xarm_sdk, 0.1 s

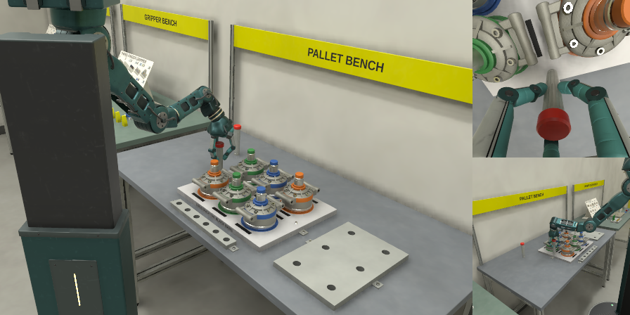R 488 -330 91, 1 0 -100, 11 99 0, 19, tips 0 -16 152, 17 10 152, -16 9 152. Base. Camera -1009 -385 764, 91 0 -41, 1 -100 2
arm.set_servo_cartesian([488.3, -329.6, 90.5, 180.0, 0.4, 173.5])
arm.set_gripper_position(111)
arm.move_thumb(0.0, -15.6, 151.8)
arm.move_index(17.2, 9.9, 151.5)
arm.move_middle(-15.9, 9.2, 151.6)
base.move(0.0, 0.0, 0.0)

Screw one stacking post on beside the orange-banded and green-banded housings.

arm.set_servo_cartesian([487.6, -326.7, 90.4, 180.0, 0.4, 148.0])
arm.set_gripper_position(22)
arm.move_thumb(0.0, 1.6, 142.7)
arm.move_index(-6.7, 2.0, 138.5)
arm.move_middle(7.2, 1.2, 138.5)
base.move(-0.1, 0.0, 0.0)
